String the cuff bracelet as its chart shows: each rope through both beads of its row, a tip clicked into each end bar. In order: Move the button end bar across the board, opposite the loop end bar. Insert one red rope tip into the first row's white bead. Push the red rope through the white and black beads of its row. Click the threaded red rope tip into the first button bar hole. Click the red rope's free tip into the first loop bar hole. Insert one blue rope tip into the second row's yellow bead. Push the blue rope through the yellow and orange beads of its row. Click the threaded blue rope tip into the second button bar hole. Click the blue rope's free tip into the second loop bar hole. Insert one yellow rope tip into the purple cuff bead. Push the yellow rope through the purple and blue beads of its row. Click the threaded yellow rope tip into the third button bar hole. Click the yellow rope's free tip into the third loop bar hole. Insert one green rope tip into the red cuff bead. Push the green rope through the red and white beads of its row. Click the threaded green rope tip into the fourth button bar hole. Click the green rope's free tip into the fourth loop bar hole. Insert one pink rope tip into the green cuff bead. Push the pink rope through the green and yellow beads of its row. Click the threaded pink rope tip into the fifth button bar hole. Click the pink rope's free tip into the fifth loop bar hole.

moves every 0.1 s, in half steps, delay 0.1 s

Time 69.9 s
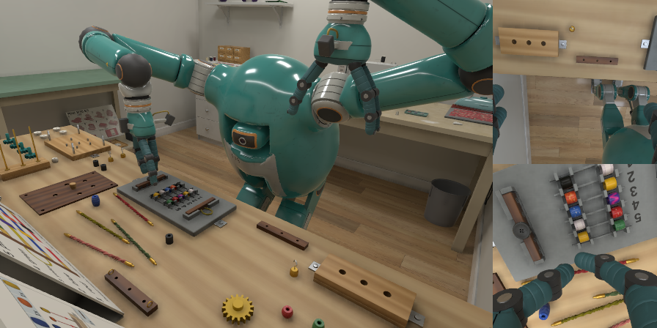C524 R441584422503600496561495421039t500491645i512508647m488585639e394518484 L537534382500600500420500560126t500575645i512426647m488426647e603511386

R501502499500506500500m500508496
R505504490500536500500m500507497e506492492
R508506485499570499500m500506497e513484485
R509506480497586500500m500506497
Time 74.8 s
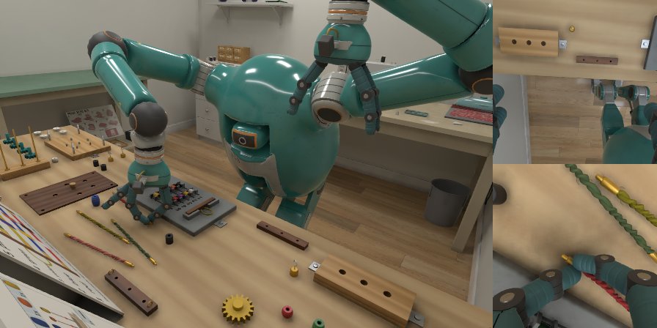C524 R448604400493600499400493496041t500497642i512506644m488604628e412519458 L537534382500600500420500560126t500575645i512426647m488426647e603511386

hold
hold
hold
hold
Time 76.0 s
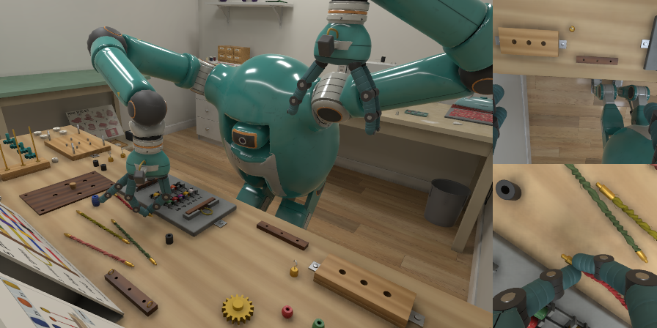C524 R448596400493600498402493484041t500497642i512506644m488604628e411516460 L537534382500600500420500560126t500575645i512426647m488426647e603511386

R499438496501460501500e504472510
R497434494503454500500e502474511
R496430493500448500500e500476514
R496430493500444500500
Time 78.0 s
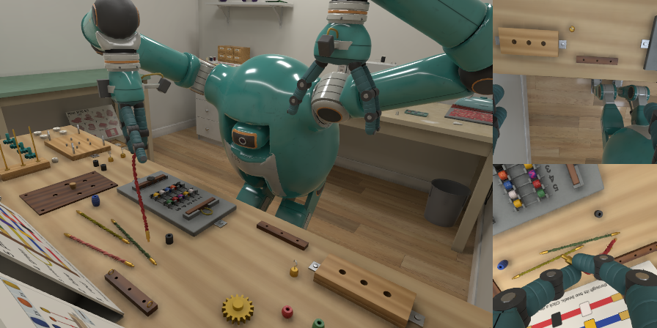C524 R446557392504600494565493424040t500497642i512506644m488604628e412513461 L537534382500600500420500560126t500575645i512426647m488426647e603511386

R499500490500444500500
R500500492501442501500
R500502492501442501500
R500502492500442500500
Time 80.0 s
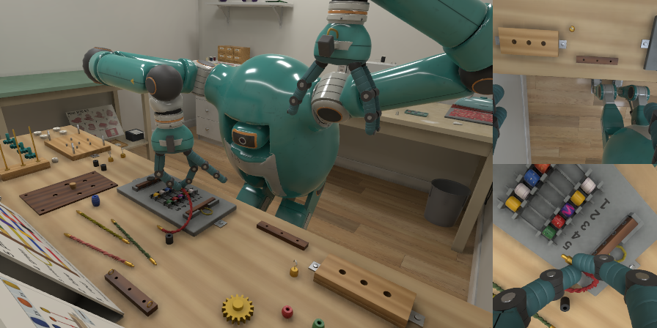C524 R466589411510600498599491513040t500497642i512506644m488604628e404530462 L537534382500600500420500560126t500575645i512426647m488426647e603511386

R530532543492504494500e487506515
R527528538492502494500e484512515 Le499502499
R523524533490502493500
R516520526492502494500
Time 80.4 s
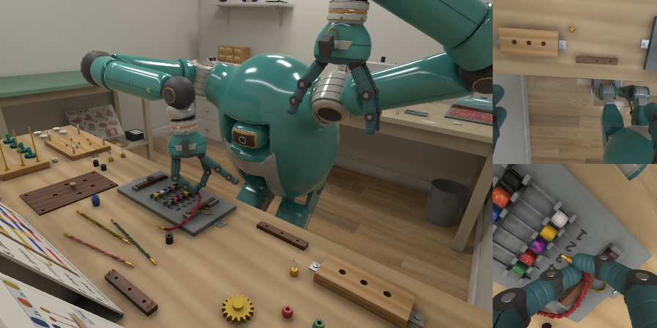C524 R472596419514599491598487512040t500497642i512506644m488604628e401533465 L537534382500600500420500560126t500575645i512426647m488426647e603512386

R511512517492502497500
R508512514493502498500
R505506509494500497500
hold
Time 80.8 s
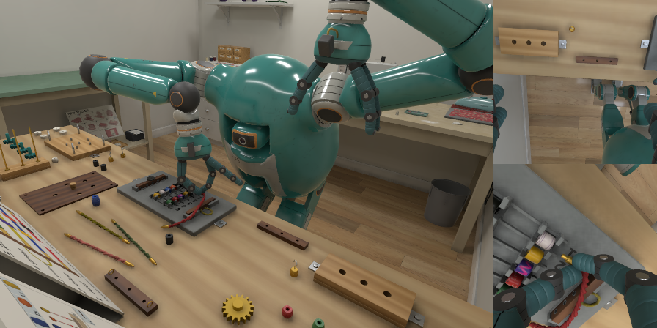C524 R474598422516598485598486512040t500497642i512506644m488604628e399535467 L537534383500600500420500560126t500575645i512426647m488426647e603512386

hold
hold
hold
hold
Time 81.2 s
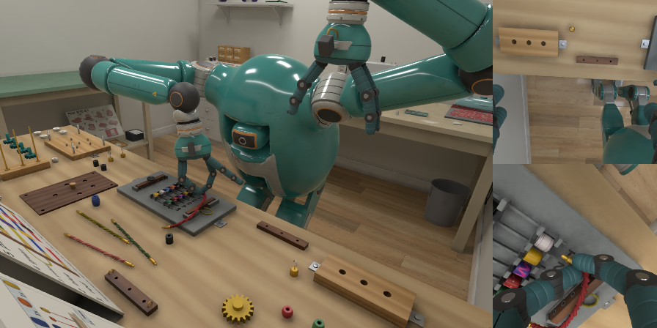C524 R474598422516597485598485512040t500497642i512506644m488604628e399535468 L537534382500600500420500560126t500575645i512426647m488426647e603512386

R494504503497508497500
R489506505495512494500
R487504507495510494500
R489502505496508496500
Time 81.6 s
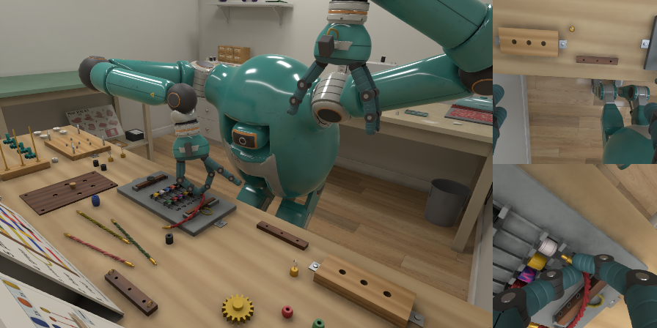C524 R472598423518596481598482506040t500497642i512506644m488604628e396536471 L537534383500600500420500560126t500575645i512426647m488426647e603512386

R491502505
R494502505500502500500
R494500505
R493500507
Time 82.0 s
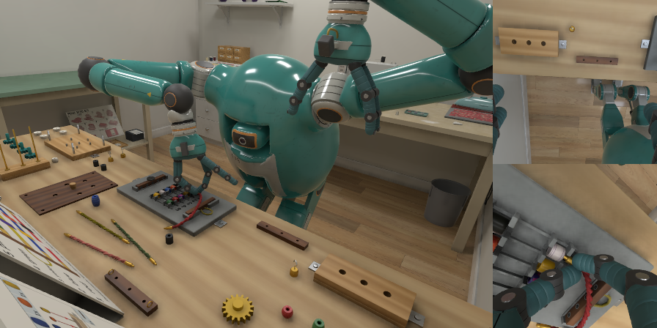C524 R471599424519596480598482504040t500497642i512506644m488604628e395536473 L537534382500600500420500560126t500575645i512426647m488426647e603512386

hold
Rt500500499i500496498
Rt500502498i500493497
Rt500504495i500490496
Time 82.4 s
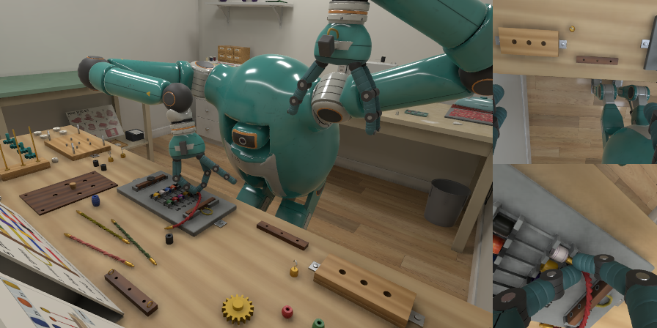C524 R470598425519596480598482504041t500497642i512506644m488604628e395536474 L537534382500600500420500560126t500575645i512426647m488426647e603512386

Rt500506494i500487495
Rt500507494i500485494
Rt500510492i500484493
hold
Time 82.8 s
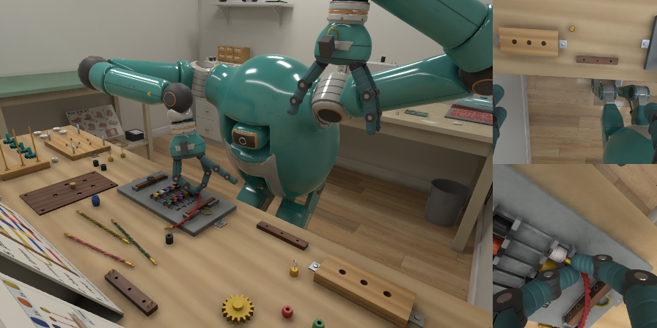C524 R471598425519596480598482504042t500495641i512504644m488604628e395536474 L538534382500600500420500560126t500575645i512426647m488426647e603512386

Rt500498503i500505503
Rt500499503i500509505
Ri500510506
Rt500499501i500509505
Rt500499499i500503502
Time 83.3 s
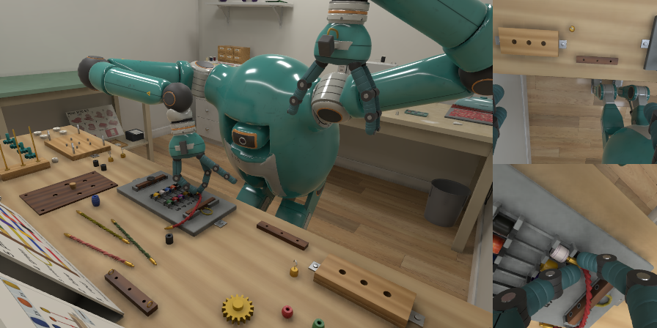C524 R470598425519596479598482504044t500497642i512513649m488604628e394536474 L537534383500600500420500560126t500575645i512426647m488426647e603512386

R499504501t500497497i500496498
Rt500494498i500493496
Rt500493499i500493496
Rt500491504i500491495
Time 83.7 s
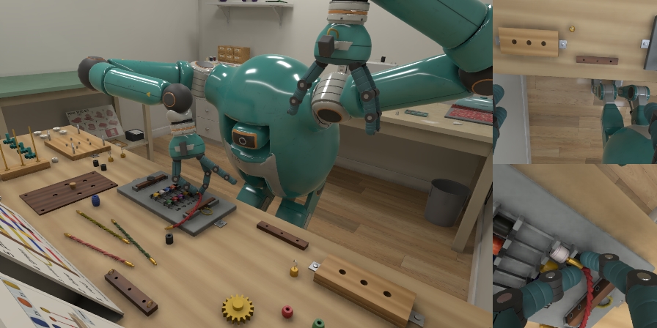C524 R471599425519596480598481504044t500496639i512511648m488604628e395537474 L538534382500600500420500560126t500575645i512426647m488426647e603512386

Rt500490508i500490494
Rt500491510i500489494
Rt500494509i500491495
Rt500493508i500495499
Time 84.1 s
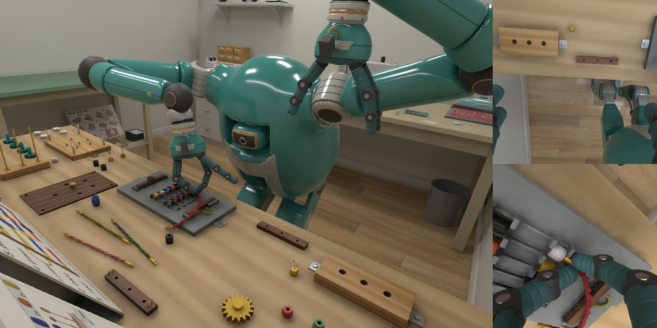C524 R471598425519596479598481504043t500495643i512505644m488604628e395536474 L538534383500600500420500560126t500575645i512426647m488426647e603512386

Rt500494505i500497501
Rt500495500i500501503
Rt500487500i500502502
Rt500486500i500502501
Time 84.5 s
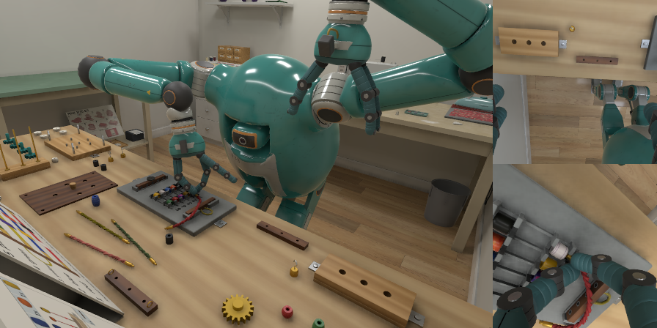C524 R470598425519596479598482504041t500496645i512505646m488604628e395536474 L537534382500600500420500560126t500575645i512426647m488426647e603512386

Rt500486500i500502500
Rt500487499
R494498503t500491499
R491490503t500495501
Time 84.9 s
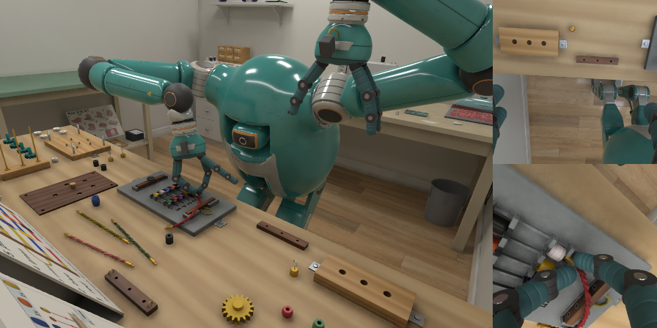C524 R471599424519596479598481504046t500492639i512507646m488604628e395536474 L538534382500600500420500560126t500575645i512426647m488426647e603512386

R491484503501504501500t500499504
R500486500503506500500t500507505
R504492496506516500500t500506503
R506494495508528500500t500502502
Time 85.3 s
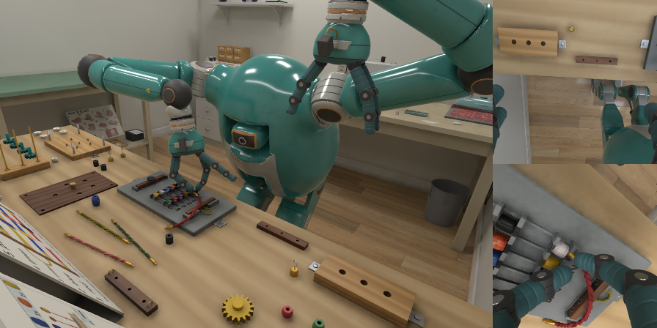C524 R470596425518596481598482500046t500492644i512507646m488604628e395534473 L537534383500600500420500560126t500575645i512426647m488426647e603512386

R506496495510534499500t500498501e513486482
R506496495510534499500
R504498496511534498500
R504498496511532498500
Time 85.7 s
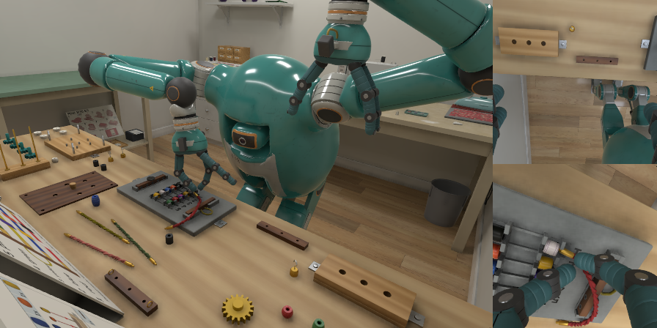C524 R471595424514598484595482474047t500492645i512508646m488604628e398532469 L537534383500600500420500560126t500575645i512426647m488426647e603512386

R506496495510532499500
R507496496511534500500
R506498495511534500500
R504498496510530499500
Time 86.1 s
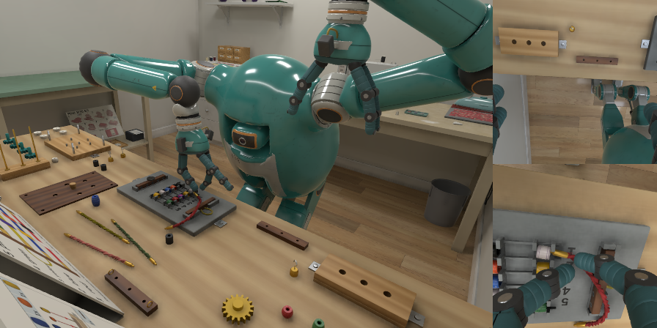C524 R473594423511599489585485450047t500491645i512508646m488604628e401531466 L537534383500600500420500560126t500575645i512426647m488426647e603512386

R501498499504518499500
R500500500501506499500
R500500500
hold
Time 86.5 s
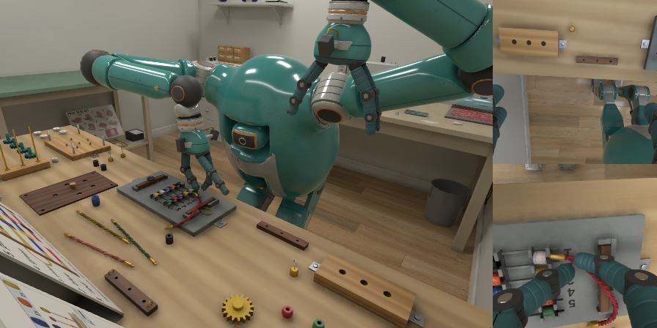C524 R473594422511599491579486440047t500491645i512508646m488604628e402531465 L537534383500600500420500560126t500575645i512426647m488426647e603512386

Rt500496500i500510500
Ri500512500
Ri500521504
Ri500523504
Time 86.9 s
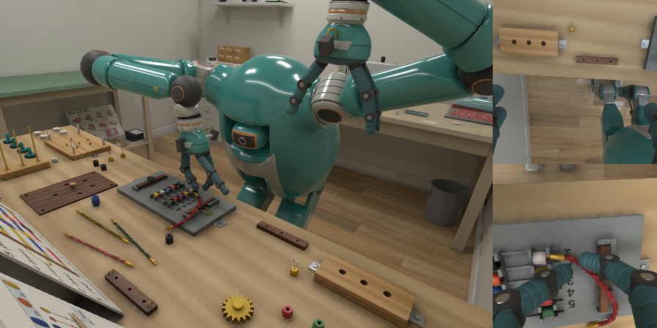C524 R473594422511599491579486440055t500488645i512516646m488604628e402531465 L537534383500600500420500560126t500575645i512426647m488426647e603512386

Ri500523503
Ri500524500
Ri500524499
Ri500524497
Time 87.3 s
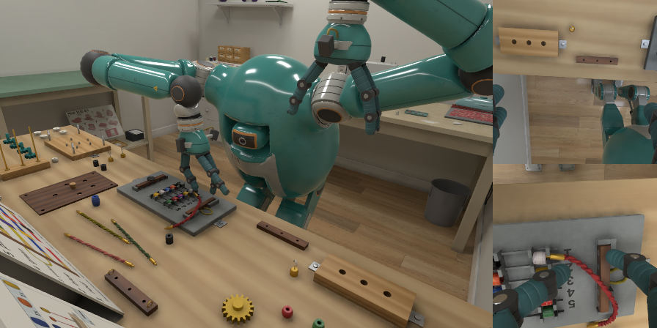C524 R473594422511599491579486440070t500487645i512545650m488604628e402531465 L537534383500600500420500560126t500575645i512426647m488426647e603512386

Ri500522496
Ri500517496
Ri500513497
Ri500510497
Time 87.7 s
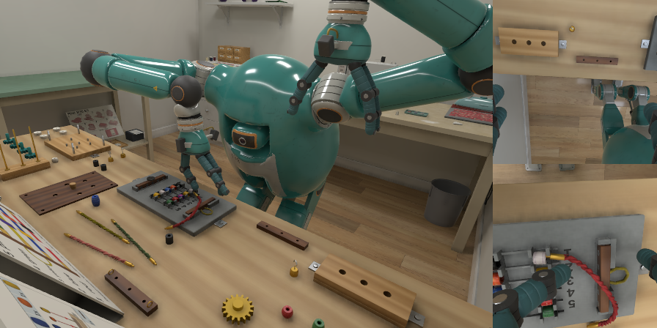C524 R473594422511599491579486440082t500488645i512571647m488604628e402531465 L537534383500600500420500560126t500575645i512426647m488426647e603512386

Ri500509497
R501502499t500501500i500507497
R509512497
R514522495t500502499
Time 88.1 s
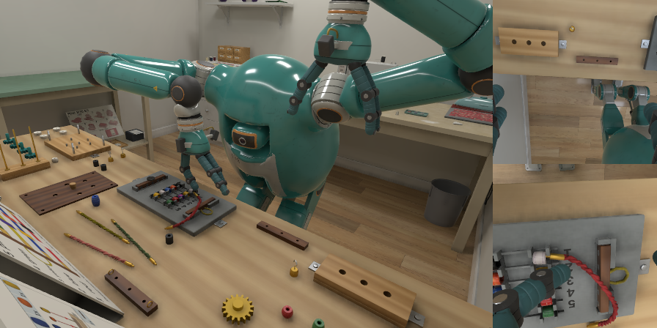C524 R473595422511599491579486440087t500488645i512581643m488604628e402532464 L537534383500600500420500560126t500575645i512426647m488426647e603512386

R511524495i500501500
R506520497t500502499
R503512503e503502497
R501506507e503494500
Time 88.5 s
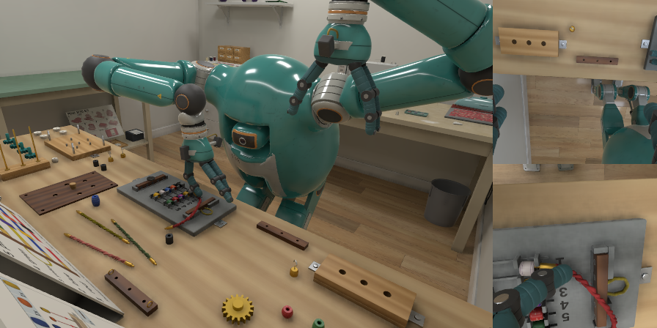C524 R475599421511599491579486440086t500490644i512583643m488604628e403534462 L537534382500600500420500560126t500575645i512426647m488426647e603512386

R497504508
R491502508
R490502510
R491498508
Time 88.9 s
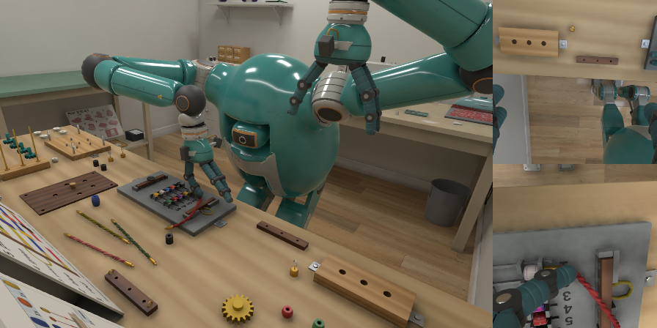C524 R474599423511599491579486440083t500493643i512582643m488604628e402533464 L537534382500600500420500560126t500575645i512426647m488426647e603511386

R497486506
R500474500
R497474494
R490482493
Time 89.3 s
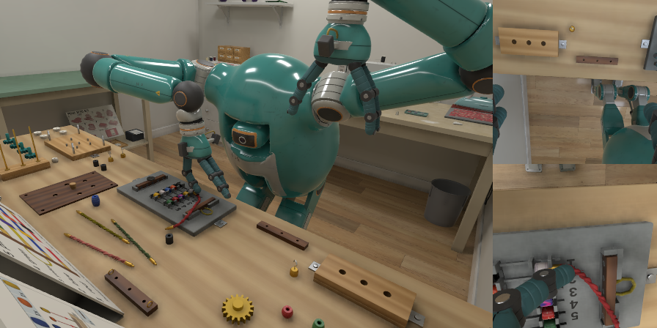C524 R474596424511599491579486440085t500491644i512582643m488604628e402531465 L537534383500600500420500560126t500575645i512426647m488426647e603511386

hold
R499496499
hold
R500500500
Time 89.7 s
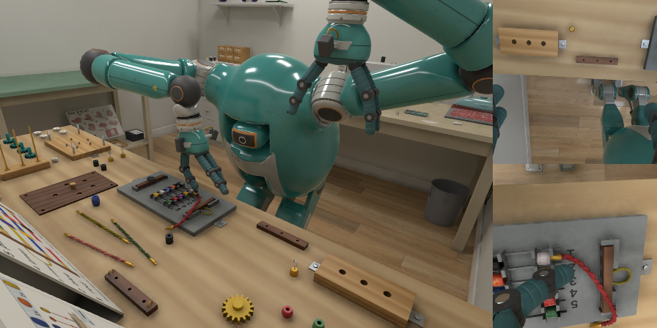C524 R473594423511599491579486440085t500491644i512582643m488604628e401530466 L537534383500600500420500560126t500575645i512426647m488426647e603511386

R501502499
R512506486
R521510475503500500500
R515514481
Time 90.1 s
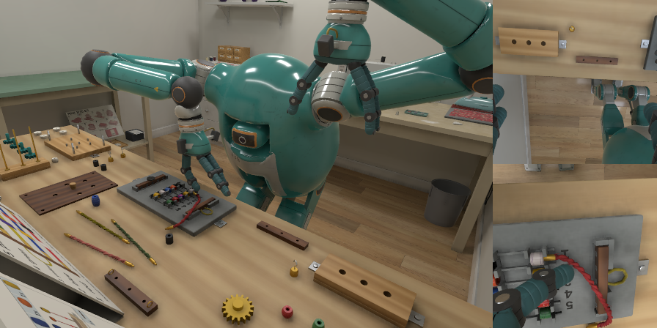C524 R475595420511599492579486440085t500491644i512582643m488604628e404532462 L537534383500600500420500560126t500575645i512426647m488426647e603511386

R504516493
R500518500
R500516503
R500510508
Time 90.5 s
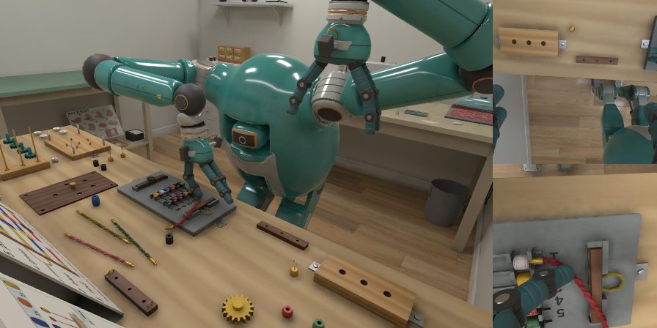C524 R476599420511599492579487440085t500491644i512582643m488604628e404534461 L537534383500600500420500560126t500575645i512426647m488426647e603511386

R498506513
R495504515
R491502517
R490500515
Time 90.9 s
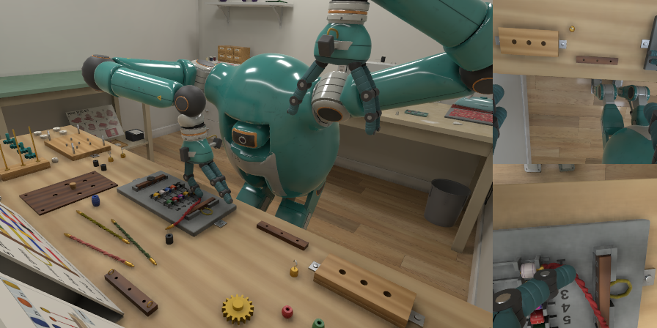C524 R475599423511599492579487440084t500492643i512582643m488604628e403534463 L537534383500600500420500560126t500575645i512426647m488426647e603511386

R490498512
R496488507
R500476500
R497474494t500499500
